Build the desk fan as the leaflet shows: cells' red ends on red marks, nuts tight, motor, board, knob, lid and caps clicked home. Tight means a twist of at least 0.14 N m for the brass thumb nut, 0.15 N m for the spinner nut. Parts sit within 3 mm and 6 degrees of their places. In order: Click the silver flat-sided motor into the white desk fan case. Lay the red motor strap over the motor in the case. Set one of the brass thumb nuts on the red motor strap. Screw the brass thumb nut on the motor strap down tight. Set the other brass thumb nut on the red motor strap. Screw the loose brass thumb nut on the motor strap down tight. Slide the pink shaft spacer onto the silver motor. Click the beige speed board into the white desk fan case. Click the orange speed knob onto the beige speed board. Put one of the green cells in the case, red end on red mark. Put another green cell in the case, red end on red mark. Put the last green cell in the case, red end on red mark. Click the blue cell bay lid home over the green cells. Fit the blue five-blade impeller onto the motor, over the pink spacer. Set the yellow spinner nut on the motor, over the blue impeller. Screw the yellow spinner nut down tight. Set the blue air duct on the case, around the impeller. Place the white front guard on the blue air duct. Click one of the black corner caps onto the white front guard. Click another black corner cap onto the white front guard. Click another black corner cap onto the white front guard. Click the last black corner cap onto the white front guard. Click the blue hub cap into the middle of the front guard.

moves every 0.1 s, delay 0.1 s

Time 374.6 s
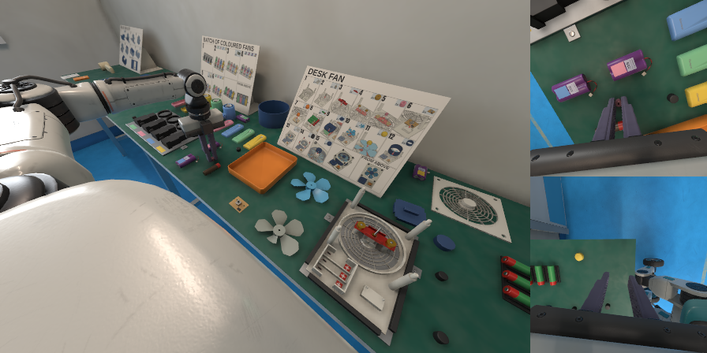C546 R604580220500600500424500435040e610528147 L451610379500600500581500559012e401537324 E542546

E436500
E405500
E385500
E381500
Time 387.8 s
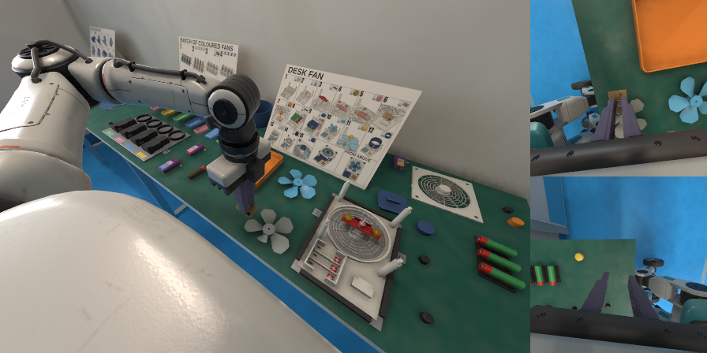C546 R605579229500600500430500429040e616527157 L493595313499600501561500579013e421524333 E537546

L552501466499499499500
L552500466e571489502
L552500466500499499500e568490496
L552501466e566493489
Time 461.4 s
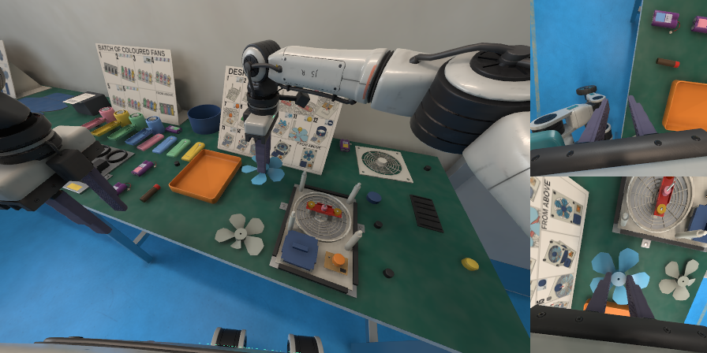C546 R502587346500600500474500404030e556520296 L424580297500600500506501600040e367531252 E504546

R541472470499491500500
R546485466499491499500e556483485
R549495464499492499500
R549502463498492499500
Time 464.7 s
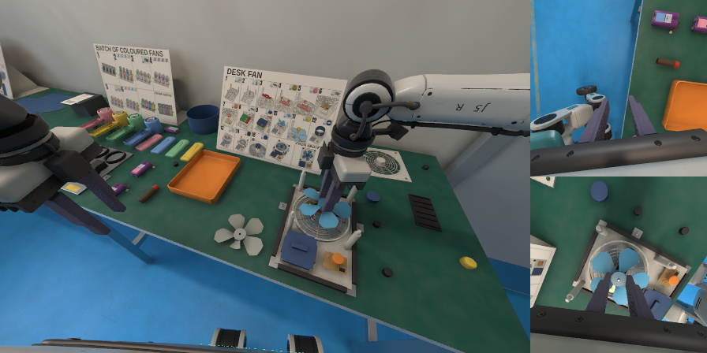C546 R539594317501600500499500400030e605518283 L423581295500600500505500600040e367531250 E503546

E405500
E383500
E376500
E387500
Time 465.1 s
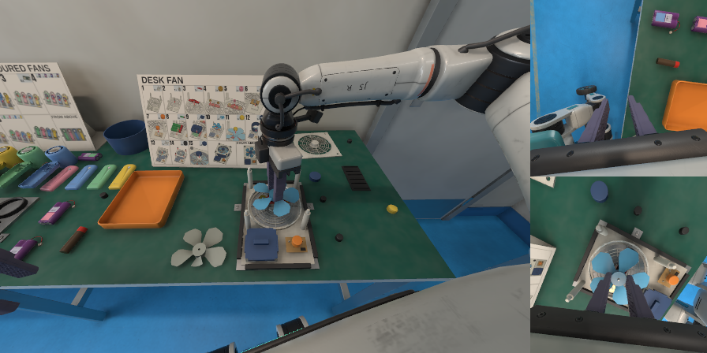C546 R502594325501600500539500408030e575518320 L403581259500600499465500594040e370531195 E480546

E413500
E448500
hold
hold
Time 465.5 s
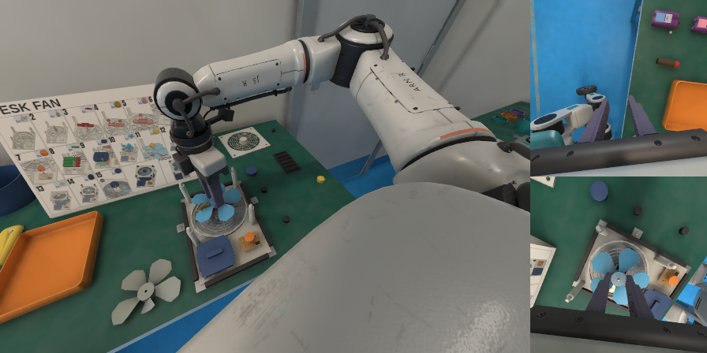C546 R468594319501600500569500428030e539518340 L399581223500600499434500575040e391531151 E459546

hold
hold
hold
hold
R500500500500500500511
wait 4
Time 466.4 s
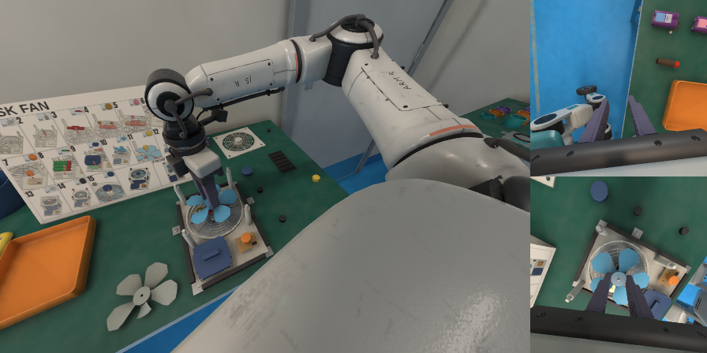C546 R466594318501600500570500429030e537518341 L399581221500600499433500574040e392531149 E458546

hold
R502498501500499500500e501495499
R509491504500498500500
R518485508500496500510
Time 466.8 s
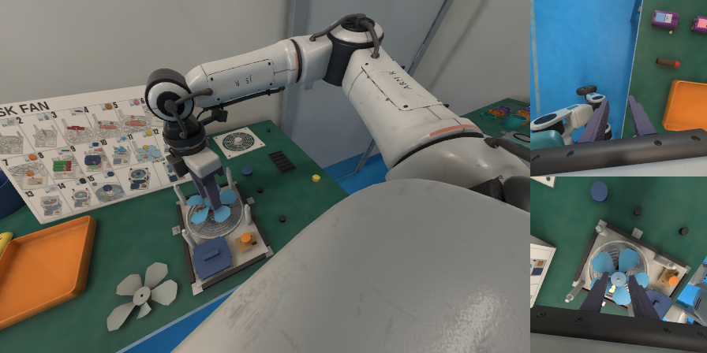C546 R467594319501600500571500429041e537518341 L399581221500600499433500574040e392531149 E458546

R531487514500492500500
R542492519500489500500
R549496522500487500500
R551498523500485499500
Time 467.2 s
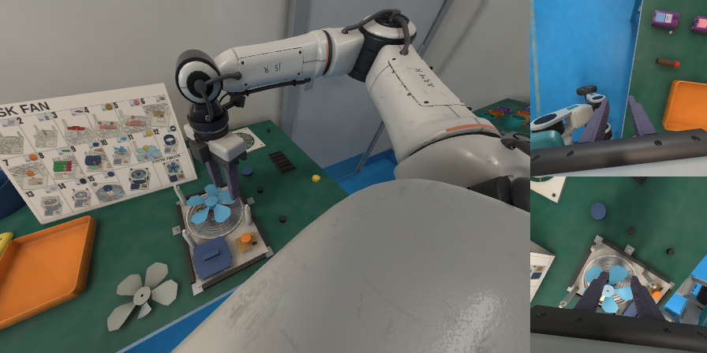C546 R479589324500600501578500438051e552518342 L399581221500600499433501574040e392531149 E458546

R550500523500483499500
R550500523500482499500
R551500523500482499500
R551500523500482499500
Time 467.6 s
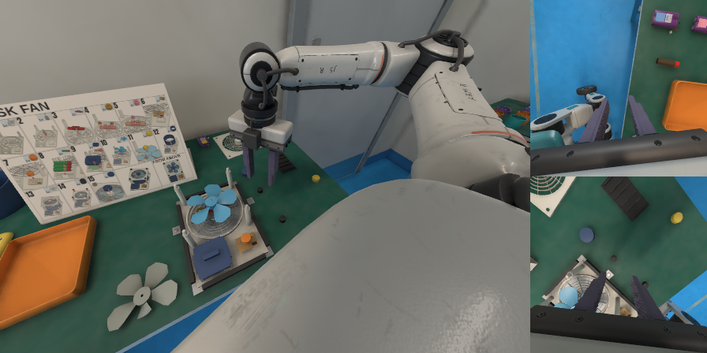C546 R501589334500600501591501459051e577524338 L399581221500600499433501574040e392531149 E458546

R551501523500483499500
R550501523500483499500
R550504523500484499500
R549509523500485499500
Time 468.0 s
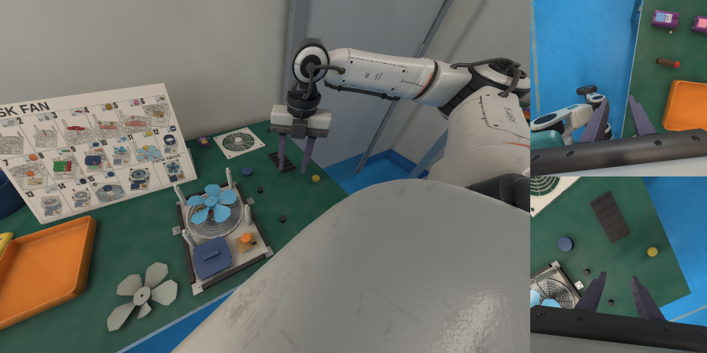C546 R524589344499600500599501485051e597532328 L399581221500600499433500574040e392531149 E458546

R544517520500486499500
R537524517500489499500e518513479
R522526510501493499500e511509487
R509523505501496499500e504505494
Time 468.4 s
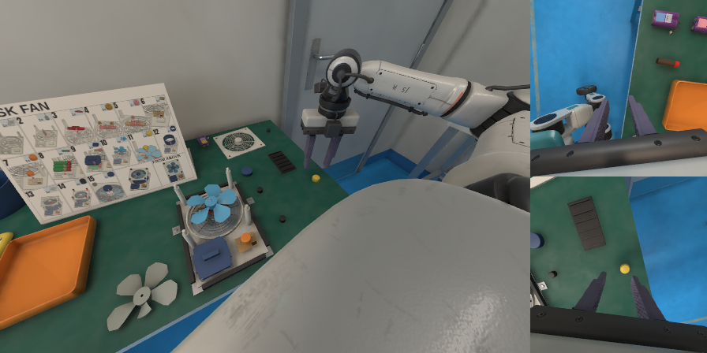C546 R543596353499600499600501505051e608538317 L399581221500600499433500574040e392531149 E458546

R502513501
hold
R500500500
hold
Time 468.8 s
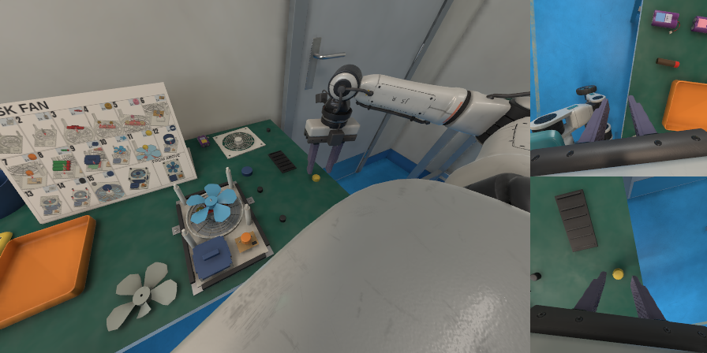C546 R545602354500600500600500509051e610539316 L399580221500600499433500574040e392531149 E458546

R500502500500500500488
R499511500
R499519499
R500519499
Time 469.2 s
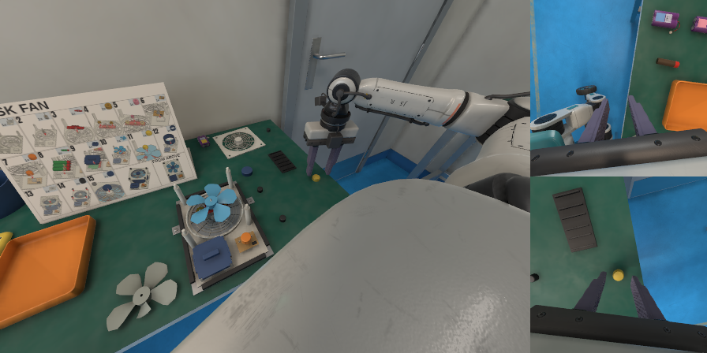C546 R545605354500600500600500509050e610539316 L399580221500600499433500574040e392531149 E458546

R500515500
R500508500
hold
hold
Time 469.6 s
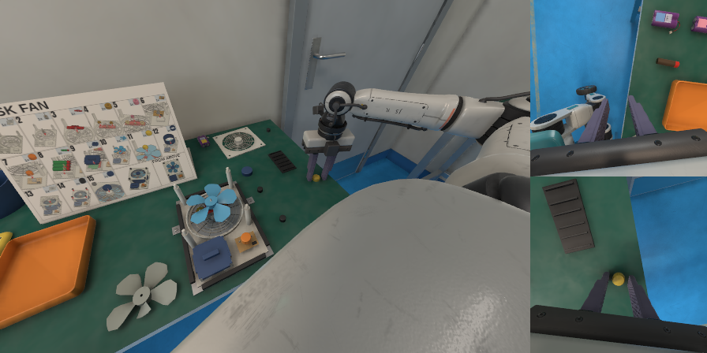C546 R545610354500600500600500509039e610539316 L399580221500600499433500574040e392531149 E458546

R500500500500500500460
hold
hold
hold
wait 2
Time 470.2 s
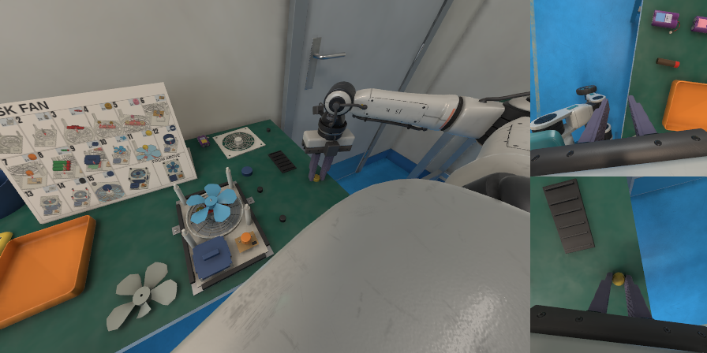C546 R545610354500600500600500509025e610539316 L399580221500600499433500574040e392531149 E458546

hold
hold
R500486500500498500500
R497471499500495500500
R488460495500488500500
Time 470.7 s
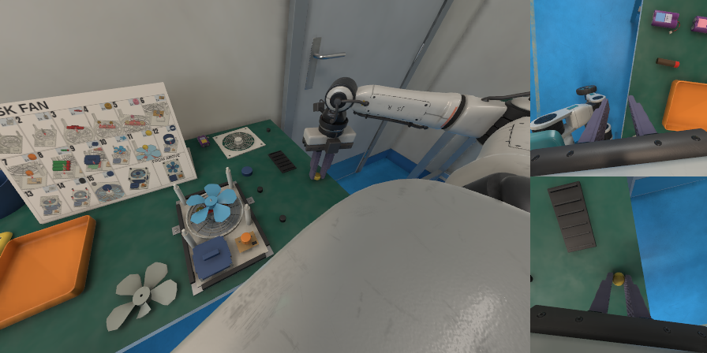C546 R545606354500600500599500511024e610539315 L399580221500600499433500574040e392531149 E458546

R478457490500481500500
R465463484500476500500
R455474479499473499500
R449486478499471499500e464477529
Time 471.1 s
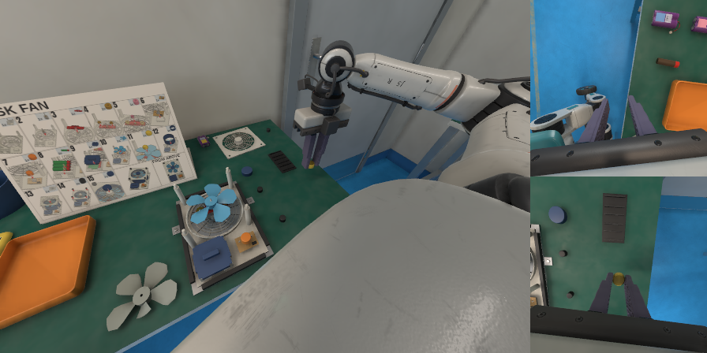C546 R533589348500600501592500540024e604536321 L399580221500600499433500574040e392531149 E458546

R447494477500469500500e461476527
R446497476500468501500e459477524
R446500475499467501500
R445500476499468501500
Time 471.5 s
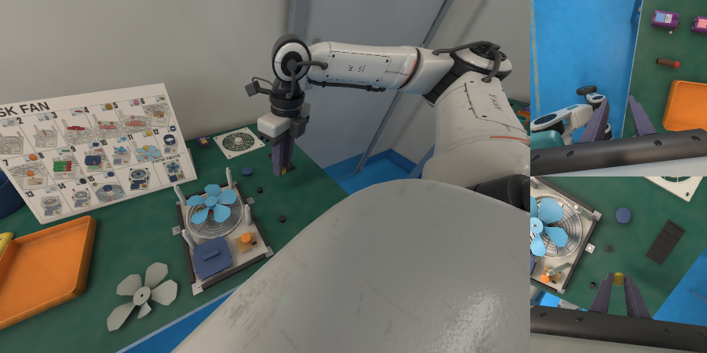C546 R510587338501600501563499578024e587526334 L399581221500600499433500574040e392531149 E458546

R445501476500469501500
R446501476500470502500
R446501476499472502500e445489506
R447501477499476501500
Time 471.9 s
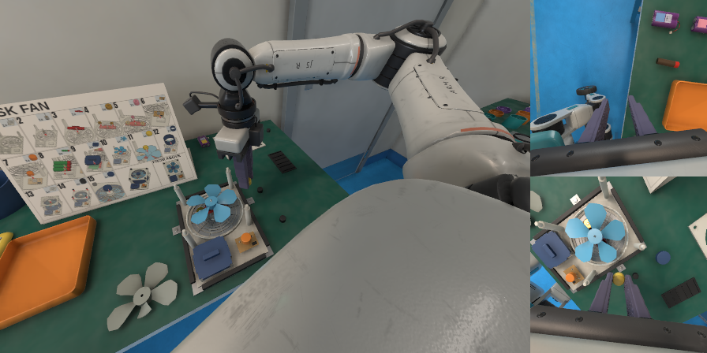C546 R486587327501600501520499598024e563520341 L399581221500600499433500574040e392531149 E458546

R451502479500480501500
R464507484500486501500
R477509490500493501500
R489507496
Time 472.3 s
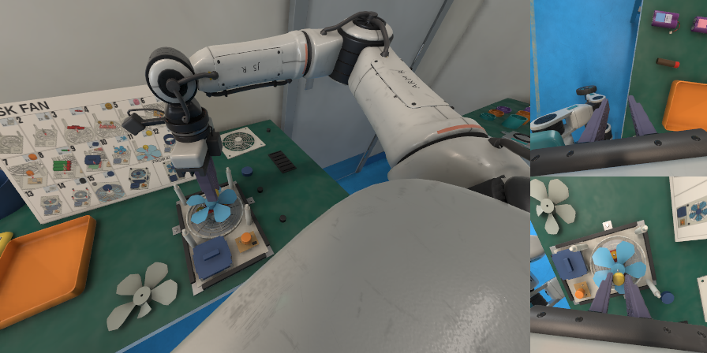C546 R468589319501600500494500600024e541518341 L399580221500600499433500574040e392531149 E458546

R496502500500500501500
R500500501500500501500
hold
hold
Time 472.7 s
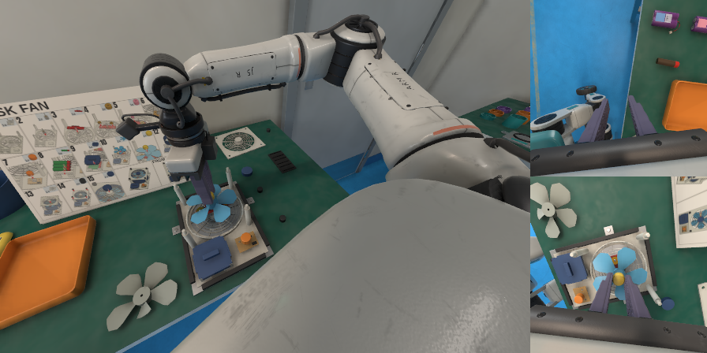C546 R466590318500600500493500600024e538519341 L399580221500600499433500574040e392531149 E458546

R500501500
R501503500
R501505500
R501505500
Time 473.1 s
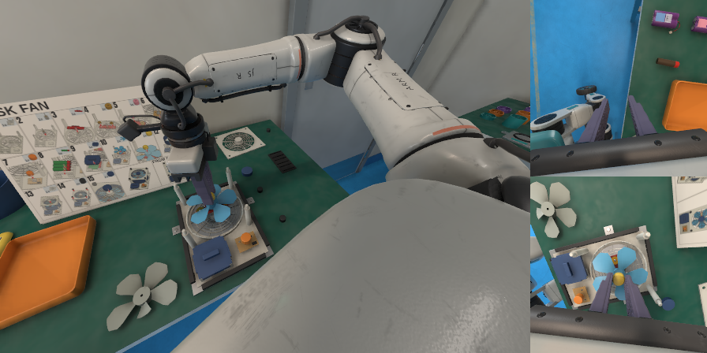C546 R466591318500600500493500600024e538519341 L399580221500600499433500574040e392531149 E458546

R500505500
R500504500
R500503500
R500501500
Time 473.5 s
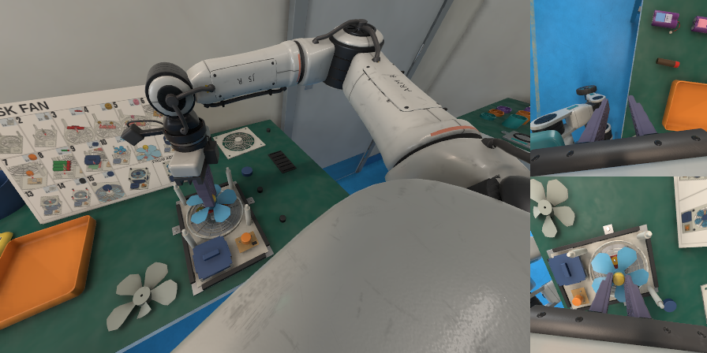C546 R467592318500600500493500600024e538520341 L399580221500600499433500574040e392531149 E458546

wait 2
R500501500500524500500
R500500500500549500500e498493498
R500500500500558500500
R500500500500558500500
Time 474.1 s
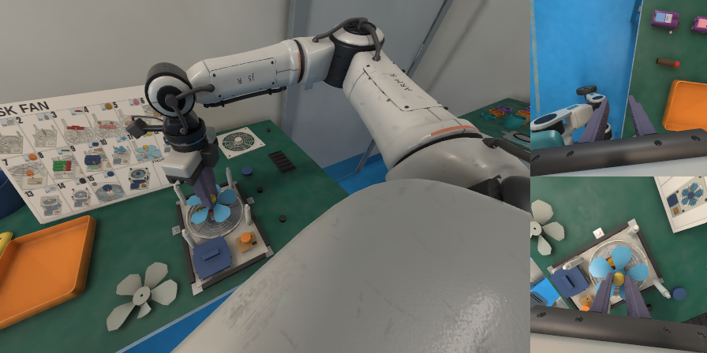C546 R467593318500600500528500596024e538519341 L399580221500600499433500574040e392531149 E458546

R500500500500557500500e500492498
R500500500500557500500
R500500500500558500500
R500500500500558500500e500492498
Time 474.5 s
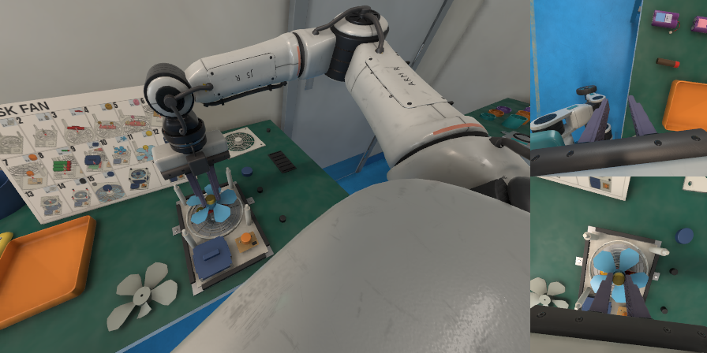C546 R466593318500600500592500540024e538516340 L399581221500600499433500574040e392531149 E458546

R500500500500558500500
R500500500500558500500
R500500500500558500500e500491497
R500500500500558500500
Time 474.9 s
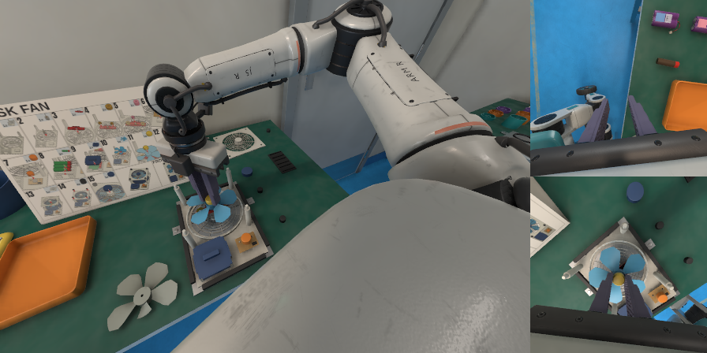C546 R466593318500600500589500454024e537513339 L399581221500600499433500574040e392531149 E458546

R501500500500558500500
R501500500500558500500e500490496
R501500500500558500500
R501500500500558500500
